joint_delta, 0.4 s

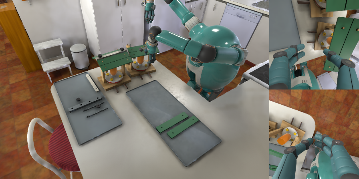R joints 150 101 -107 103 -61 111 1, 344 -397 317, 0 0 -100, -85 -53 0, 3, tips 0 -11 145, 12 10 147, -12 10 146. L joints 117 39 -80 72 -58 79 -29, 508 -44 224, -3 -36 -93, 5 -93 36, 51, tips 0 35 146, 12 -34 147, -12 -33 146. Torso joints 472. Base. Camera 953 853 874, -26 -68 -69, -93 36 0

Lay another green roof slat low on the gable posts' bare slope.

R500500500501500500500501t500500500i500500500m500500500 L453648472629465514491501i500500500m500500500 B500500500
